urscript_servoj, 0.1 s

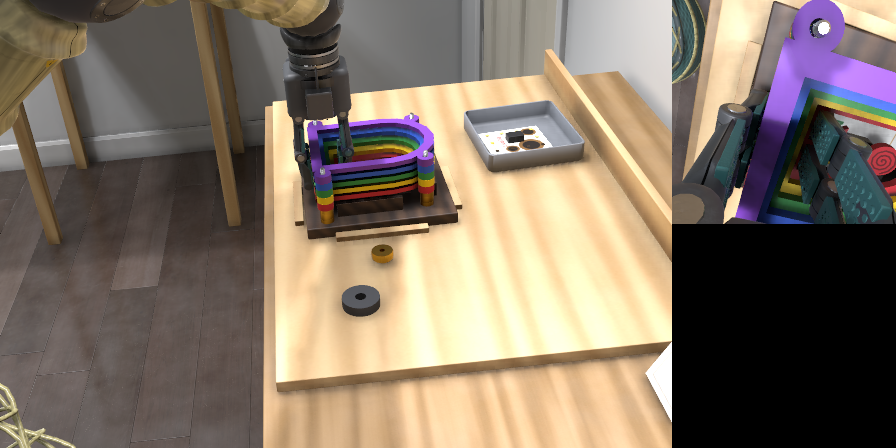R joints 141 34 39 114 -56 -64 -17, 662 -170 69, 0 -1 -100, 94 -35 1, 36. Torso joints 480. Camera 277 -1131 640, 32 78 -54, 90 -42 -8
servoj([2.4675, 0.5996, 0.6874, 1.9866, -0.9753, -1.1129, -0.3030])
rq_move(174)
set_torso([0.480])

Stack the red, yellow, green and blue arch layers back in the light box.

servoj([2.4670, 0.5981, 0.6875, 1.9884, -0.9756, -1.1106, -0.3006])
rq_move(150)
